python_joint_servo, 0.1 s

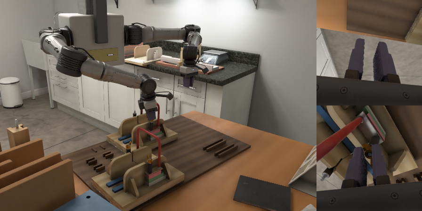R joints 87 11 -110 91 -86 57 10, 473 60 169, -8 23 -97, 92 -36 -16, 12. L joints 95 78 -106 127 84 -80 -126, 378 375 250, 0 0 -100, 9 -100 0, 18. Torso joints 534. Base. Camera 1475 -659 698, -74 56 -36, 60 80 3
right.servo_j([1.525, 0.187, -1.927, 1.596, -1.495, 0.994, 0.180])
right.gripper.move(0.012)
left.servo_j([1.651, 1.369, -1.851, 2.219, 1.458, -1.404, -2.195])
left.gripper.move(0.018)
torso.move(0.534)
base.move(0.000, 0.000, 0.000)

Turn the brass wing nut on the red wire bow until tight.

right.servo_j([1.538, 0.184, -1.942, 1.599, -1.486, 0.981, 0.694])
left.servo_j([1.654, 1.370, -1.849, 2.220, 1.461, -1.408, -2.195])
torso.move(0.533)
